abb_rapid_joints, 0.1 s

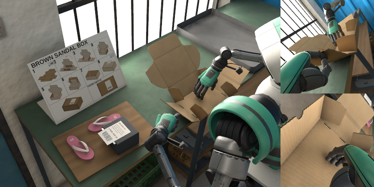R joints 30 55 -38 111 79 -72 -56, 408 -183 843, 9 -11 -99, 1 99 -11, 70, tips 15 4 125, 21 89 125, 4 90 125, -12 90 122, -27 92 108. L joints -24 42 6 130 91 -50 -58, 341 144 885, 23 -42 -88, -40 78 -48, 0, tips 32 -78 95, 28 -109 122, 5 -40 64, -10 -38 59, -22 -37 54. Torso joints 278. Base. Camera -190 792 1867, 54 -48 -69, -66 -75 1
T_ROB_R: MoveAbsJ [30.0,55.0,-38.0,110.9,79.4,-71.5,-55.8], vmax, fine, tool0;
T_ROB_R: g_MoveTo 70.2;
T_ROB_R: Set_thumb [15.3,4.3,124.5];
T_ROB_R: Set_index [21.1,89.4,125.3];
T_ROB_R: Set_middle [4.0,89.6,125.4];
T_ROB_R: Set_ring [-12.1,90.1,121.9];
T_ROB_R: Set_little [-27.5,91.7,108.3];
T_ROB_L: MoveAbsJ [-23.8,42.3,6.3,130.3,90.6,-49.8,-58.4], vmax, fine, tool0;
T_ROB_L: g_MoveTo 0.0;
T_ROB_L: Set_thumb [32.4,-78.0,94.8];
T_ROB_L: Set_index [28.2,-109.1,121.9];
T_ROB_L: Set_middle [5.3,-39.9,64.0];
T_ROB_L: Set_ring [-10.0,-37.8,58.5];
T_ROB_L: Set_little [-21.9,-37.3,54.2];
Set_torso [277.7];
Set_base [0.0,0.0,0.0];

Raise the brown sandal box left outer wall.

T_ROB_R: MoveAbsJ [30.2,54.3,-39.3,110.3,77.4,-71.8,-55.2], vmax, fine, tool0;
T_ROB_R: g_MoveTo 75.2;
T_ROB_R: Set_thumb [15.2,4.3,124.5];
T_ROB_R: Set_index [21.1,100.1,124.2];
T_ROB_R: Set_middle [3.9,89.4,125.4];
T_ROB_R: Set_ring [-12.1,90.0,121.9];
T_ROB_R: Set_little [-27.7,92.4,107.7];
T_ROB_L: MoveAbsJ [-11.8,47.8,-0.6,131.3,87.9,-54.8,-48.4], vmax, fine, tool0;
T_ROB_L: Set_index [29.2,-111.1,120.9];
T_ROB_L: Set_middle [5.3,-39.9,63.9];
T_ROB_L: Set_ring [-10.1,-37.8,59.1];
T_ROB_L: Set_little [-21.7,-37.4,54.1];
Set_base [0.0,0.1,0.0];
